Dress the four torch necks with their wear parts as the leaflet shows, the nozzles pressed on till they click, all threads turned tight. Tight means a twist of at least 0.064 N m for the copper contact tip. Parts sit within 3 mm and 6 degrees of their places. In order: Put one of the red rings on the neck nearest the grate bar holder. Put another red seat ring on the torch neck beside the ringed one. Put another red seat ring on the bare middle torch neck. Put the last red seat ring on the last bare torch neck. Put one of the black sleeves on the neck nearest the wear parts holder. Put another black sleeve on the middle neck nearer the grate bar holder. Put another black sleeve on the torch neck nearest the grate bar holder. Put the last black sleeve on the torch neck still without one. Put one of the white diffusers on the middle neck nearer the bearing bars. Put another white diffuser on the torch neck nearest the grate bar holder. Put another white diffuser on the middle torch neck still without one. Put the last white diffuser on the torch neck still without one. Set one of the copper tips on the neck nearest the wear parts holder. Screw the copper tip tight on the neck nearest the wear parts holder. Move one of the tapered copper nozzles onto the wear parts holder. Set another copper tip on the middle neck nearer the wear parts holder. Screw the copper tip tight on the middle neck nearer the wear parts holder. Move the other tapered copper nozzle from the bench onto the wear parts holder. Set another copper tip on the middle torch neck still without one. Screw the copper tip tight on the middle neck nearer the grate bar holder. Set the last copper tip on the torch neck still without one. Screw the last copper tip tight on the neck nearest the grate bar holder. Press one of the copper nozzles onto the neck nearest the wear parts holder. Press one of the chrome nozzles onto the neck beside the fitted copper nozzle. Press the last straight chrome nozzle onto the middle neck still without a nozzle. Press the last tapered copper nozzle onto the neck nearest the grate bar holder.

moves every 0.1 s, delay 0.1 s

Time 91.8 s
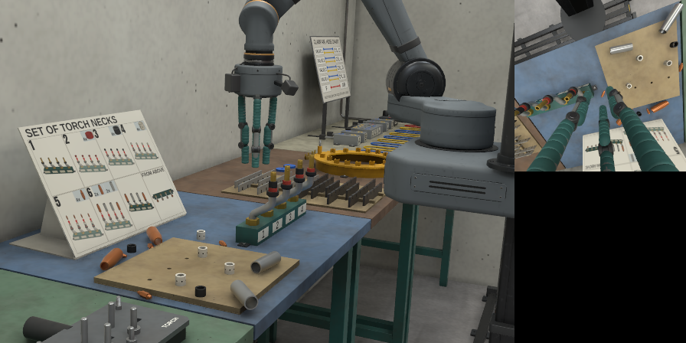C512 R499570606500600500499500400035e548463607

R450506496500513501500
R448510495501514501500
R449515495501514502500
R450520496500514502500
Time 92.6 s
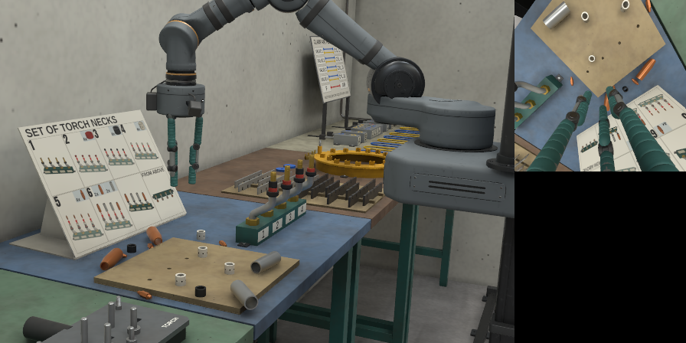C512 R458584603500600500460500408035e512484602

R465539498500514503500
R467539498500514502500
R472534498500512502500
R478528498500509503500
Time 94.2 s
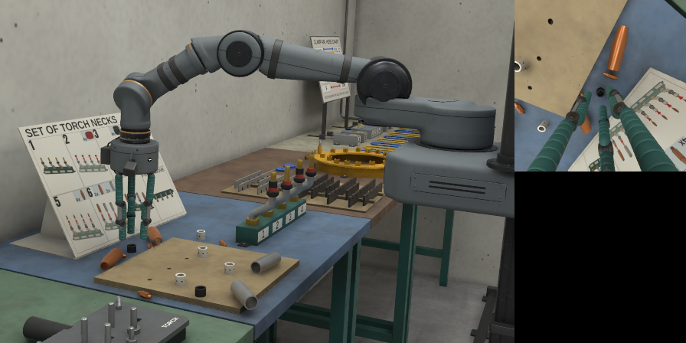C512 R435613602497600501433499426035e491515597

R498515500499500501500
R499509500
R500505501
hold
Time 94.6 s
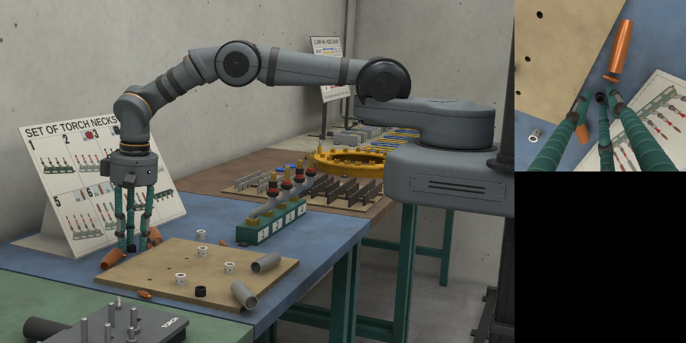C512 R434619602496600500433498426035e490520597

hold
hold
R501499500500500500479
hold
R500500500
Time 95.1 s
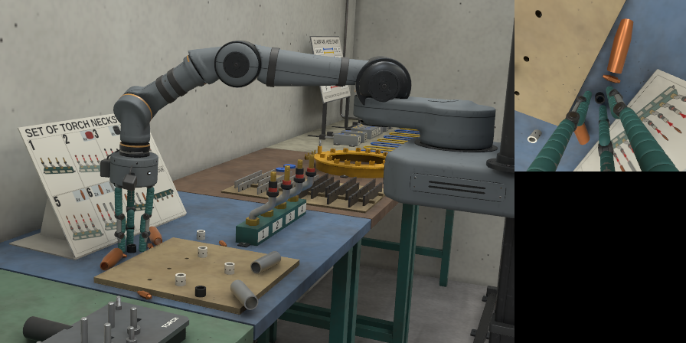C512 R434619602496600500433498426034e490520597

hold
hold
hold
R500500500500500500494
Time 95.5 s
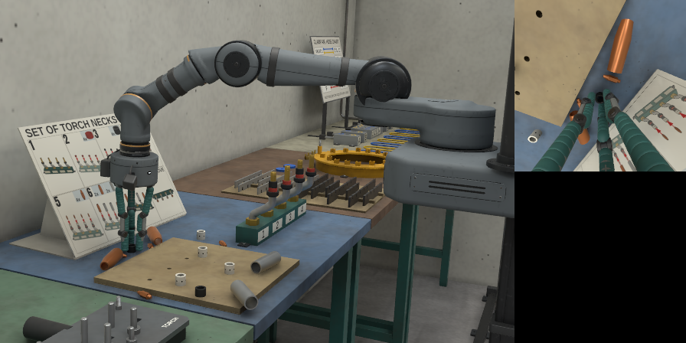C512 R434619602496600500433498426019e490520597

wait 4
R500493500
R501485501
R507475505500501500500
R514468510500503499500e512472510
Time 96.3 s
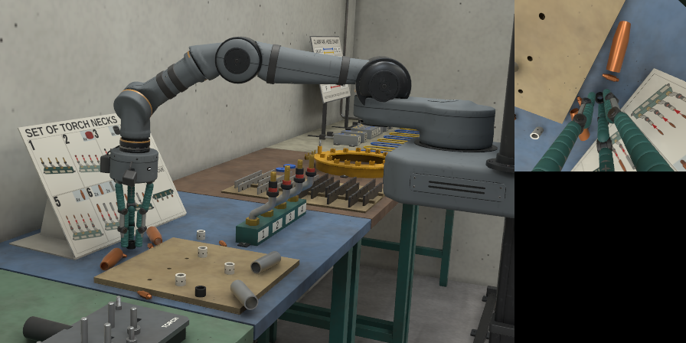C512 R434616602496600500433498426019e491517598

R523466518500506499500e519467516
R530469525499508499500
R534470528499509499500
R534470528499509498500
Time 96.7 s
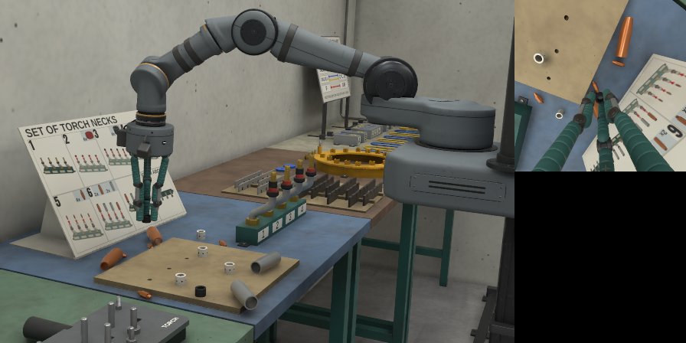C512 R443602609496600501428497431019e500502604

R534470528499509498500
R534470528499509498500
R534471528500509498500
R535472529500509498500
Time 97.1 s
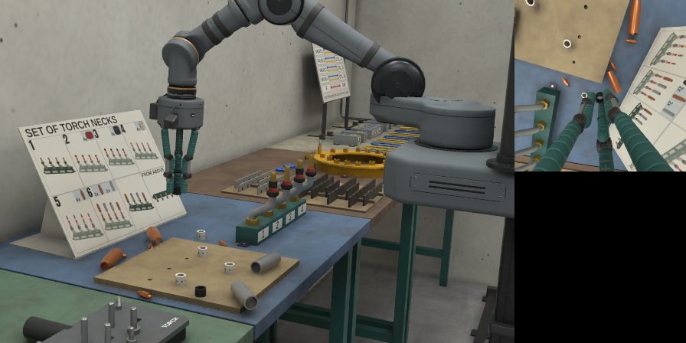C512 R458589621496600500419497441019e513487612

R536474530500509498500
R537476531499509498500
R538480532499509499500
R539483533500509499500
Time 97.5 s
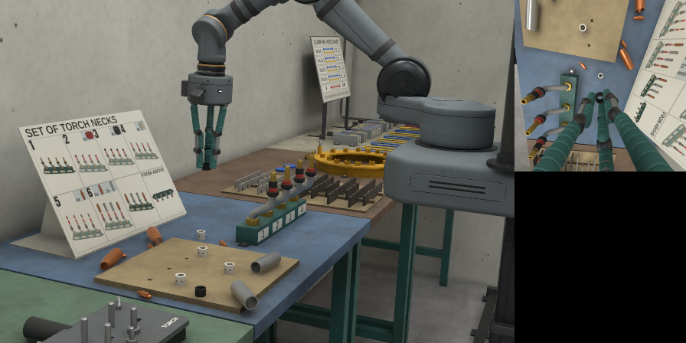C512 R474577633497600500412498453019e527477619

R540486533500508498500
R540490534500508498500
R540494534500509499500
R540496534500509499500e529497518
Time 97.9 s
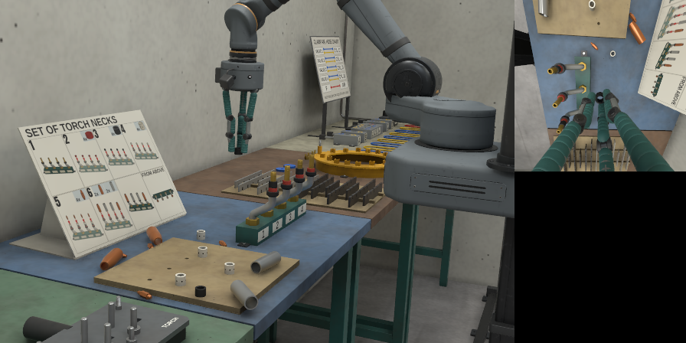C512 R491571647498600501407498464019e541470625

R541498534499509499500e528498518
R541500534499509499500e525497517
R540501534500509499500
R540501534501508499500
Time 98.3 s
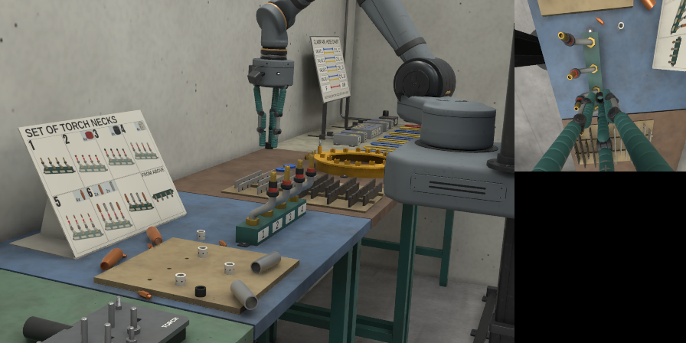C512 R510570662499600500403499478019e554468633

R540501534500508499500
R538501532500508499500
R532501527500507499500
R525501521501506499500
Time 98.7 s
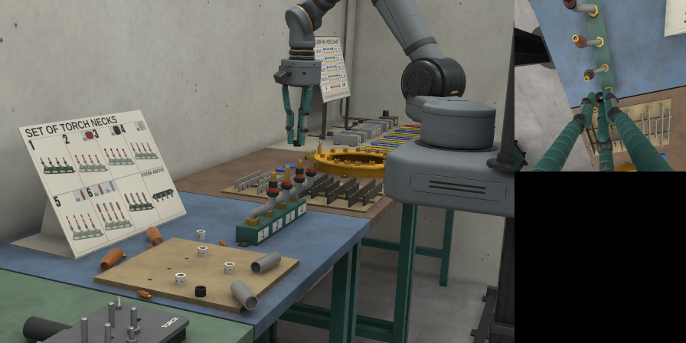C512 R527570676500600500401499490019e564468639

R517500514501504499500
R510500509500502500500
R505500505500501500500
hold
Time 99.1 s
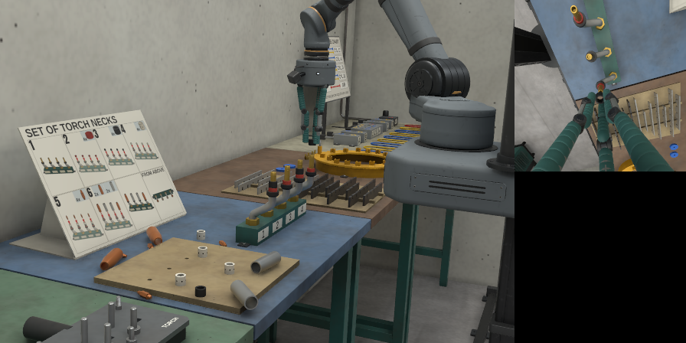C512 R536570683500600500400500496019e568468642

hold
hold
hold
hold
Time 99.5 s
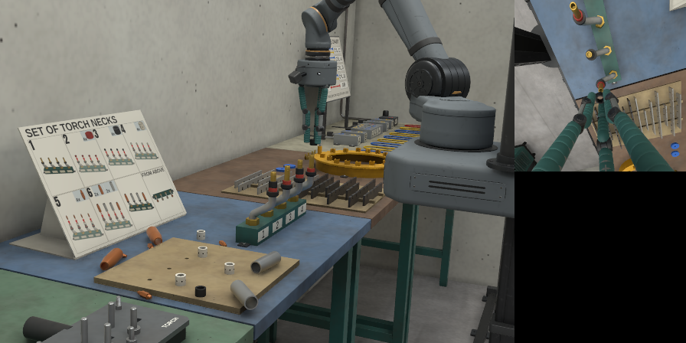C512 R536570683500600500400500497019e568468643

R499506499
R497511499
R497514499
R499515500
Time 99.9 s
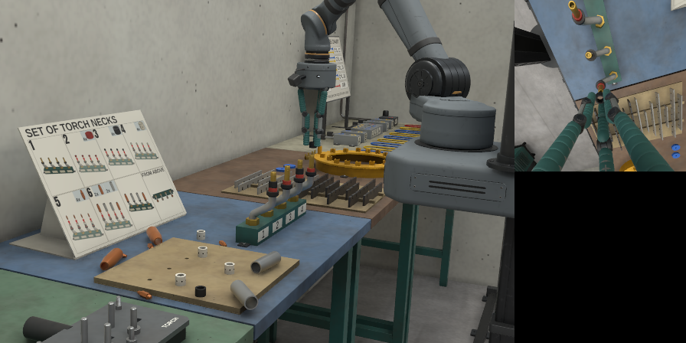C512 R535573683500600500400500497019e567469643

R500514500
R500513500
R500516499
R499519500
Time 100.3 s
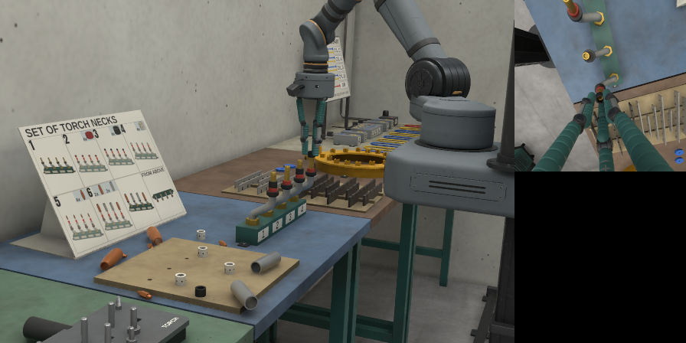C512 R535579683500600500400500497019e566471646

R499516500
R499510500
hold
R499501500
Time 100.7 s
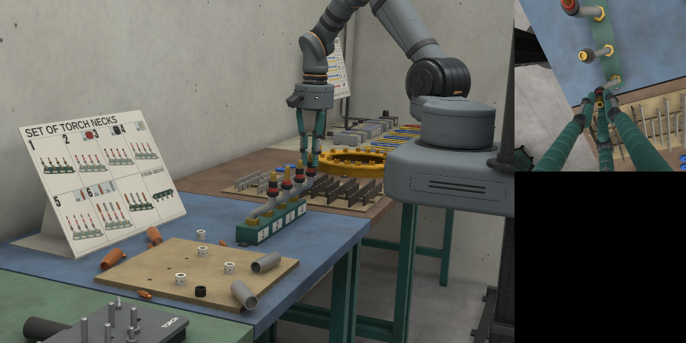C512 R535586683500600500400500497019e564474648

hold
hold
R500501500500500500516
hold
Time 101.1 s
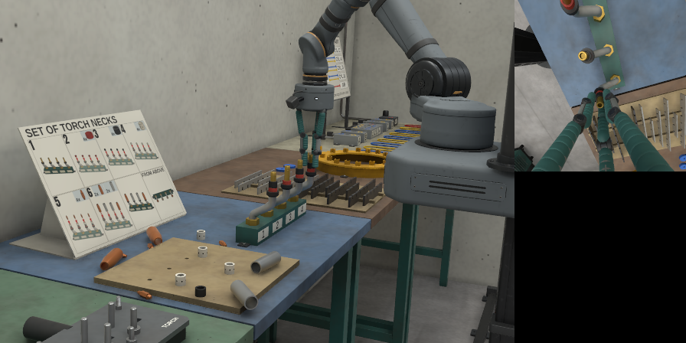C512 R535586683500600500400500497019e564474648

hold
hold
hold
hold
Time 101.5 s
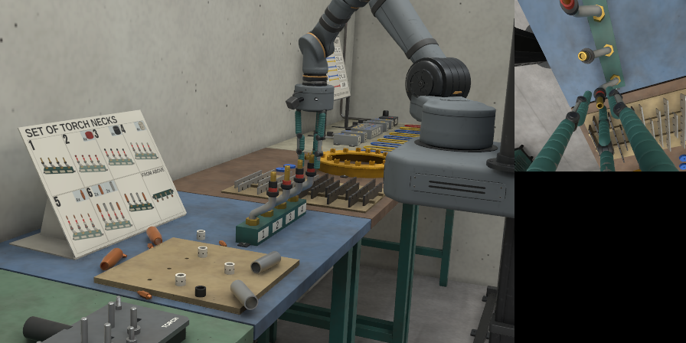C512 R535586683500600500400500497035e564474648

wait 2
R500493500
R500484499
R499473499
R499467496500501500500
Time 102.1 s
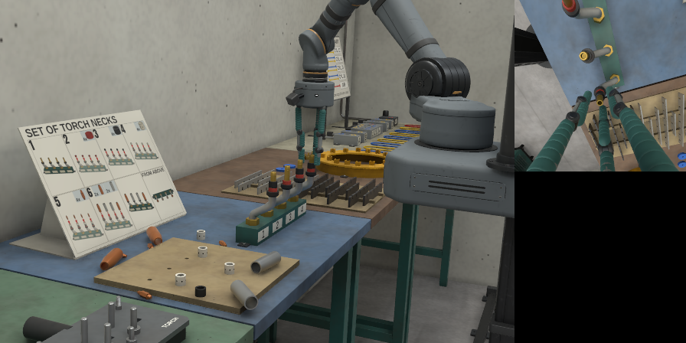C512 R535582683500600500400500497035e565472646

R495472487500503500500
R491482476500503500500
R486492464500503500500e499491479
R483498455499504499500e497492478
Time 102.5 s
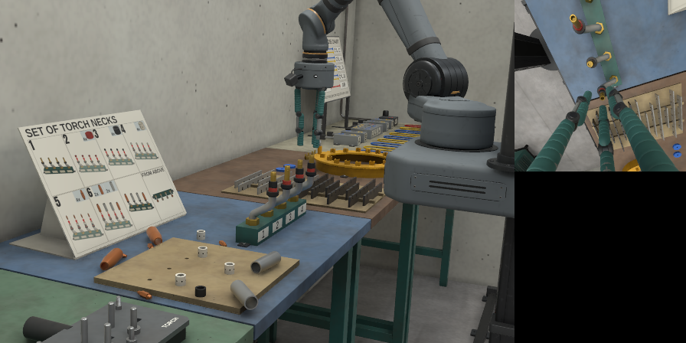C512 R533571677500600501400500500035e567466639

R483500451499504499500
R482500451499504500500
R482501451499504500500
R482500451499503500500
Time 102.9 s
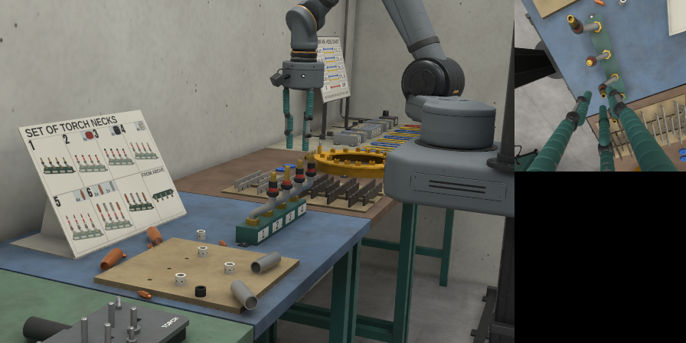C512 R525570657500600501400500506035e565463629

R482500451499504500500
R482500451499504500500
R483501450499504500500
R482501450500504501500
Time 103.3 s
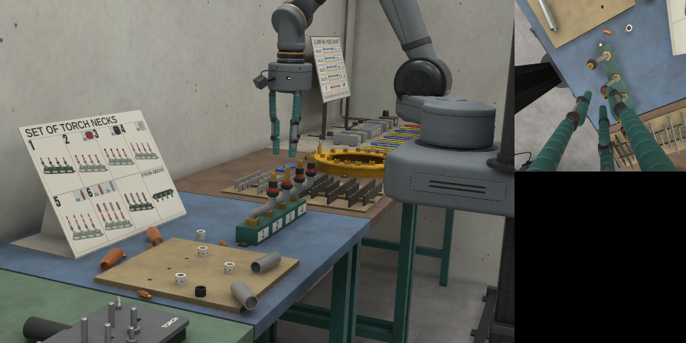C512 R517570636501600500401501512035e560460619

R482503451500504501500
R482505452499504500500
R483508452499504500500
R482510452499503500500
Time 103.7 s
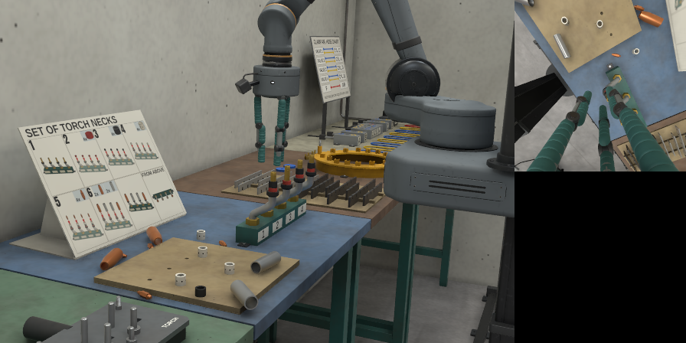C512 R509572614500600501402500518035e553460609

R483512452499503500500
R483514452499504500500e477509478
R483517453499504501500
R484519455499504501500
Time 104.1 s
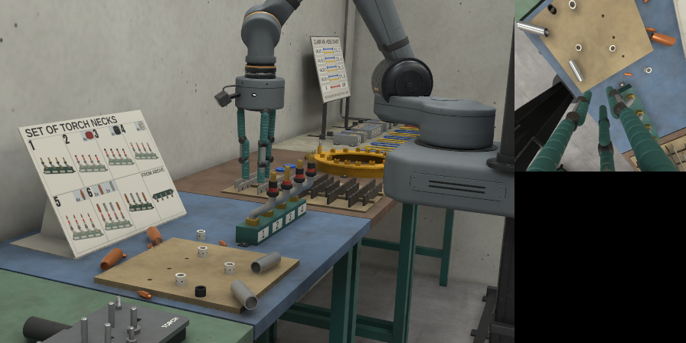C512 R501577593501600501403501523035e542462599

R484521456499504501500
R483522456499504501500
R483523456499504501500
R485523456500504500500
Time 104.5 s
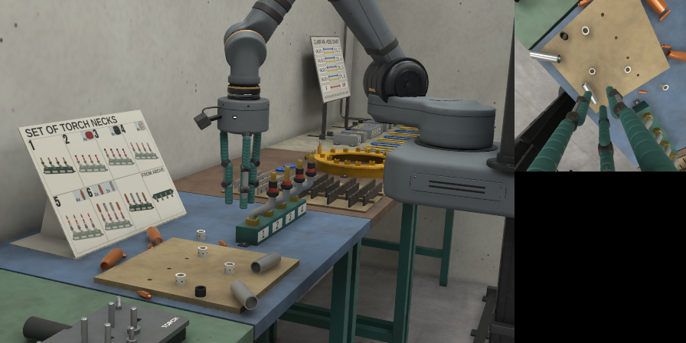C512 R493586574501600500404500530035e530468587

R485523456500503501500
R484523457499503501500
R484523458499504501500
R485522460499504501500
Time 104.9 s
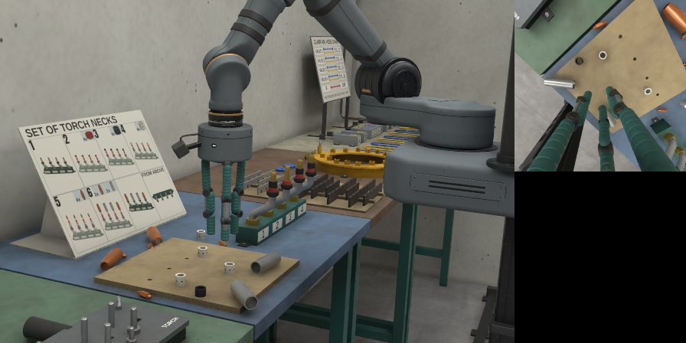C512 R486597555501600501406501535035e519477572

R487518465499503501500
R489514473499502501500
R493510482
R496506490500501501500
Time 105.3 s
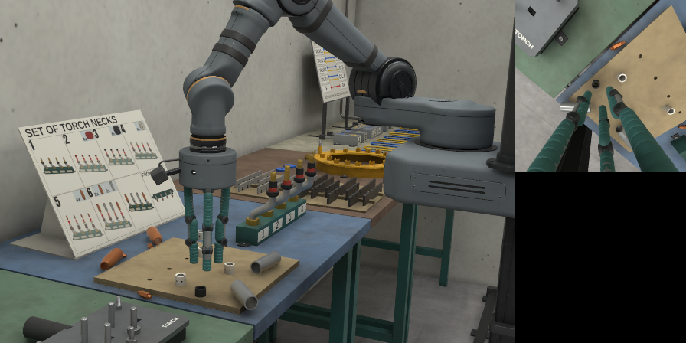C512 R480605540501600500408501539035e512486560

R498502495
hold
hold
hold
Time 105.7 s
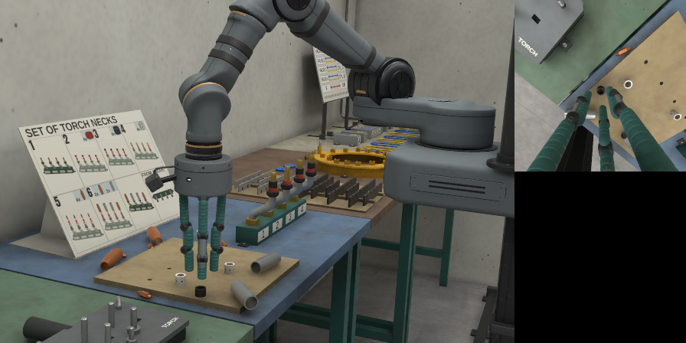C512 R479607537500600501408500540035e511488557

hold
hold
R499506501
R499513501
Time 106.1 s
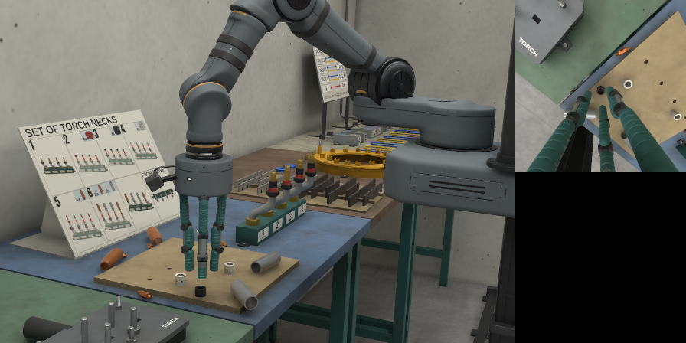C512 R479607537500600500408500540035e511488558

R499519501499500500500
R499520500
R500516500
R500510500
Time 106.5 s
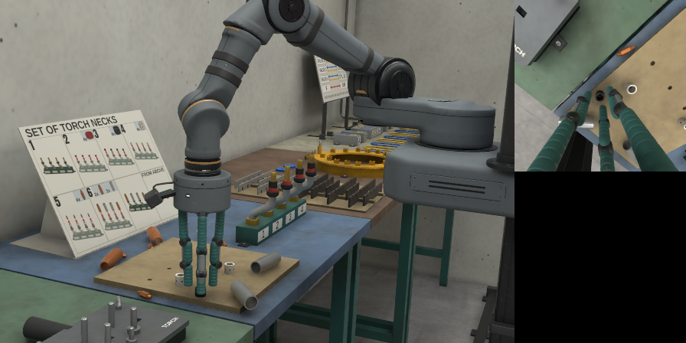C512 R478615537500600500408500540035e508493557

hold
R500501500
hold
hold
R500500500500500500479
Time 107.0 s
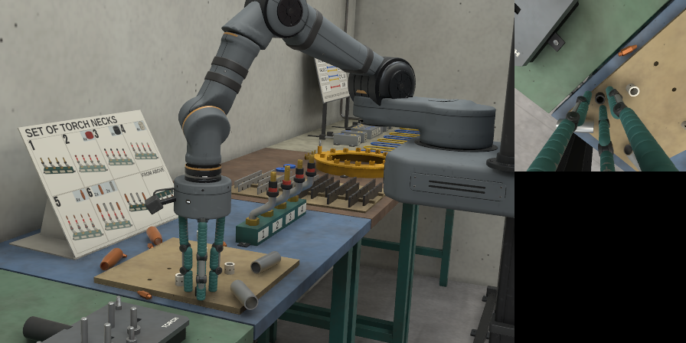C512 R478617537500600500408500540035e507494556

hold
hold
hold
hold
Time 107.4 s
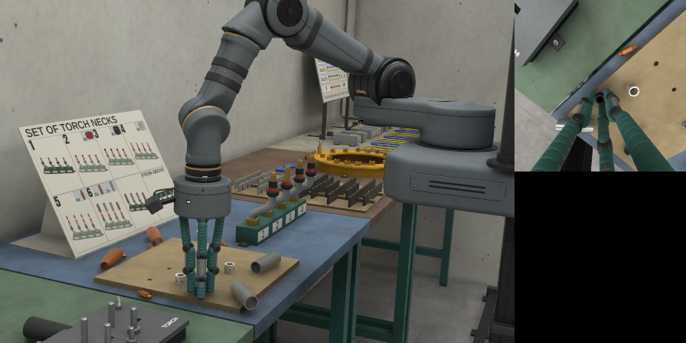C512 R478617537500600500408500540019e507494556

hold
hold
R500500500500500500495
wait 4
R500493500
R500485501
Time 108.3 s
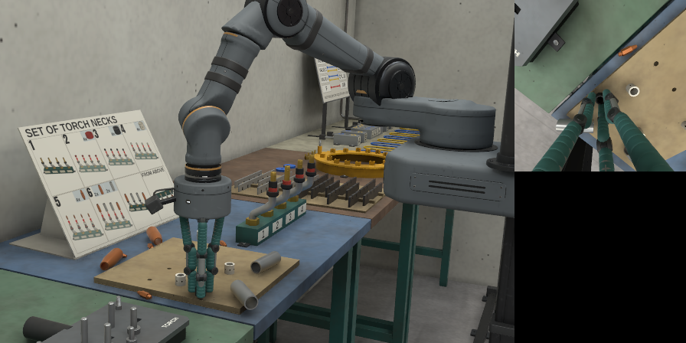C512 R478616537500600500408500540018e507494556

R503475506
R506469514
R509467525
R512469535
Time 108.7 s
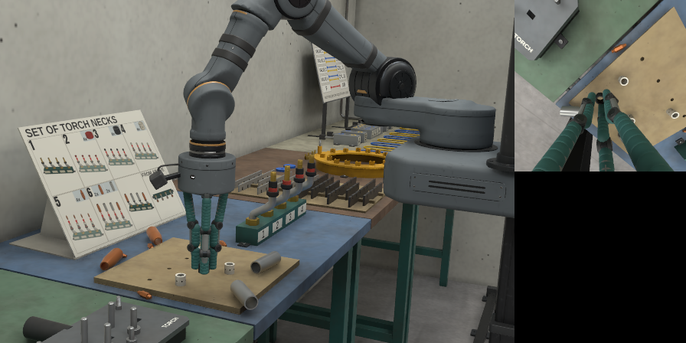C512 R480605541499600499408500540018e511486560

R514470539
R514470539
R514470539
R514470540
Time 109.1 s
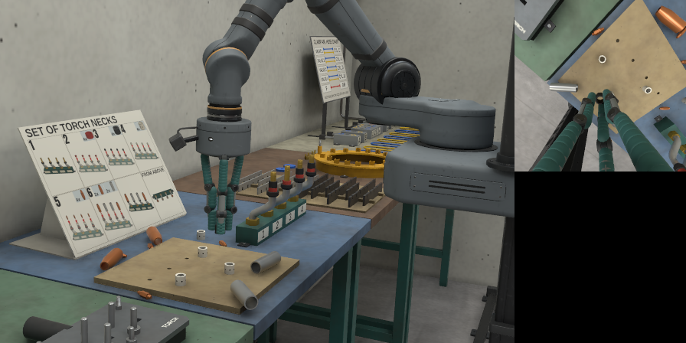C512 R486591558499600499408500540018e521474574

R514472541
R515474542
R515477543
R516479545
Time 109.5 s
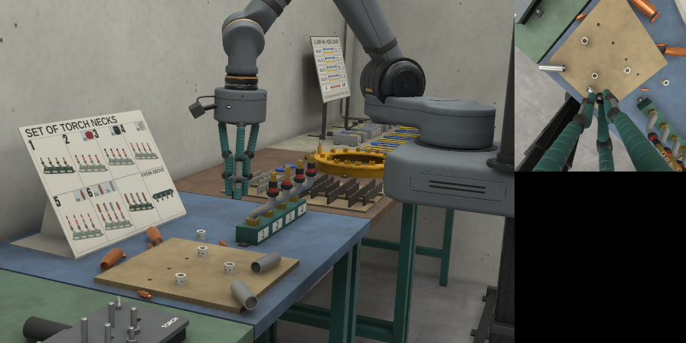C512 R493579575499600499408500540018e533465587

R516483546501501499500
R516486547
R517489547501500499500
R517492548
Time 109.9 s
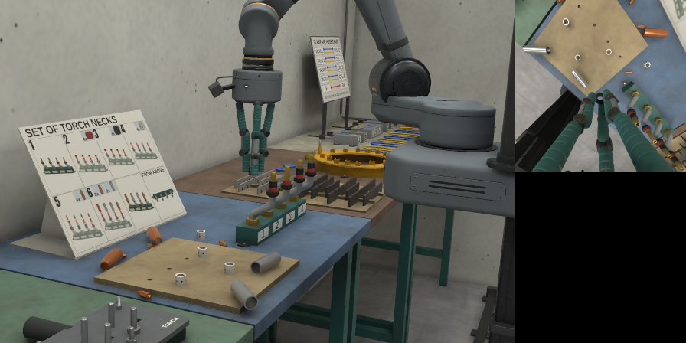C512 R500572595499600499409500541018e545460599

R517496548e519500523
R517499549e517501523
R518500549e515501521
R517501548e513501520
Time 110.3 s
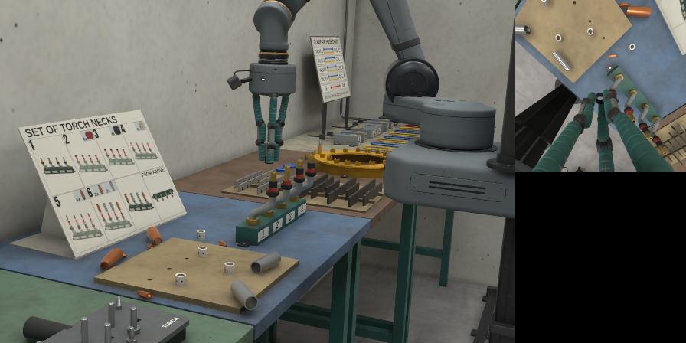C512 R509570616500600499409500540018e554460609

R516501546e511502520
R516501545
R514501539
R511501530
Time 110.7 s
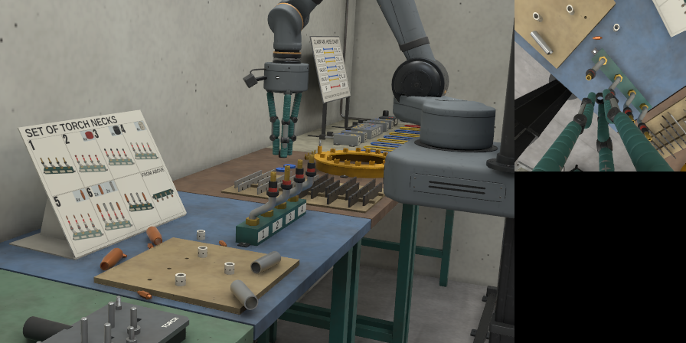C512 R516570636500600499409500541018e559460618

R506500520
R504500512
hold
R500500501501500500500
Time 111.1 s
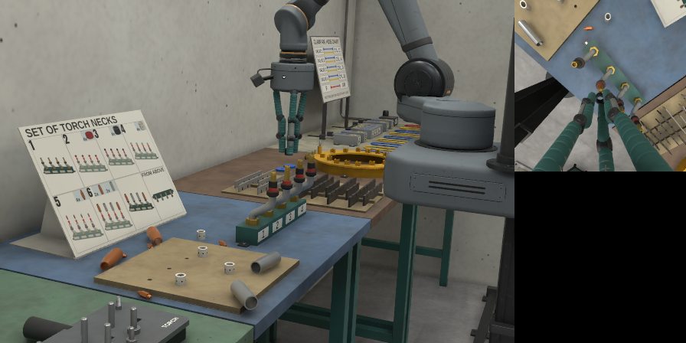C512 R519571644500600499409500541018e561461623

R500500500
hold
hold
R499506500
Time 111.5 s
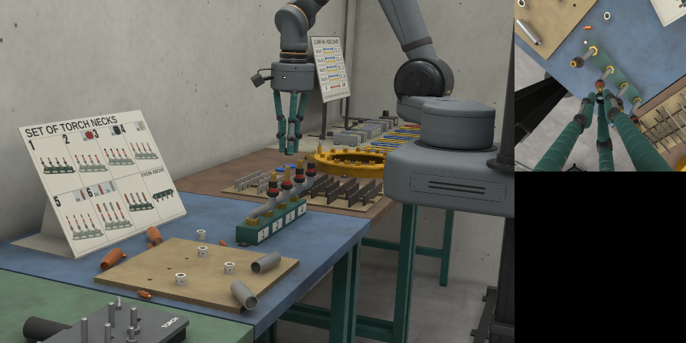C512 R519571644500600500409500541018e561461622

R498512499
R498514500
R499514500
R500514500
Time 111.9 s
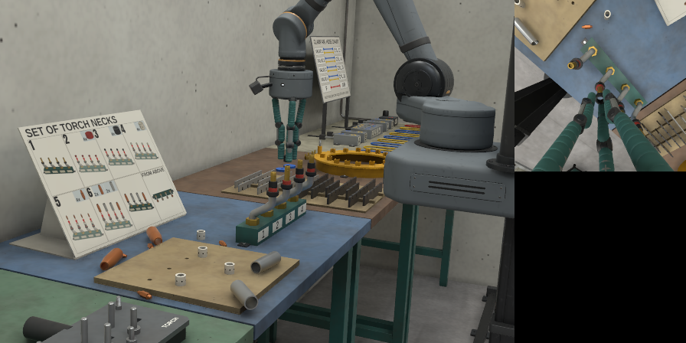C512 R519576644500600500409500541018e559462624

R500513500
R500516500
R500519500
R500516500
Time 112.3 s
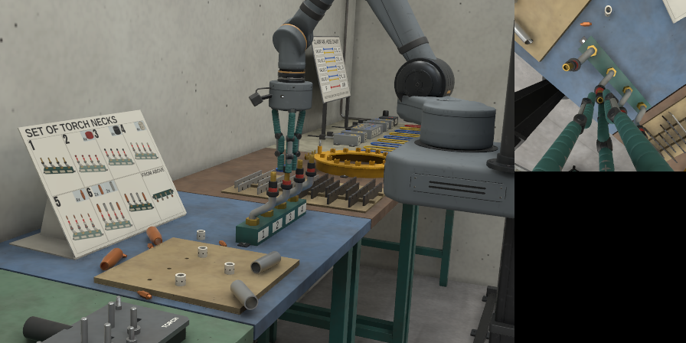C512 R519582644500600500409500541018e555465625

R500511500
hold
R500501500
hold
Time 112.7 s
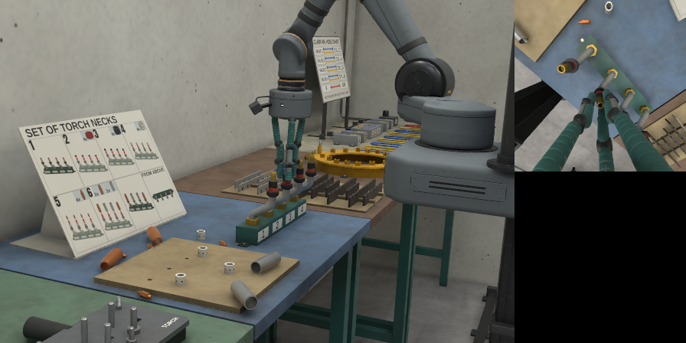C512 R519586644500600500409500541018e552467627

hold
R500501500500500500517
hold
hold
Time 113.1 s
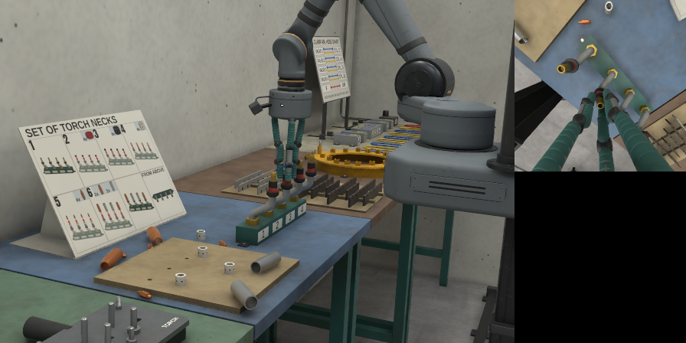C512 R519586644500600500409500541023e552467627

hold
hold
hold
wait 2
R500493500
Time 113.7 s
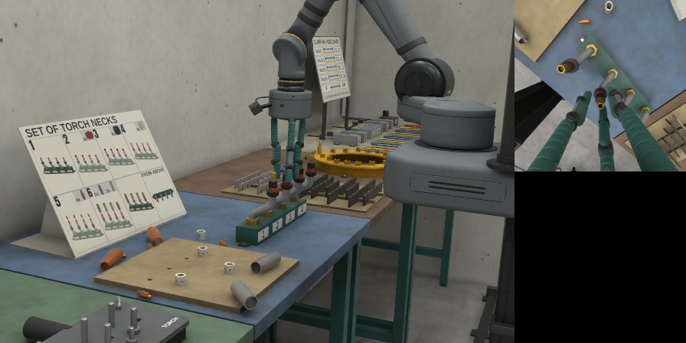C512 R519586644500600500409500541035e552467627

R500485500
R499474500500502500500
R497466499500506500500
R490470497500508500500
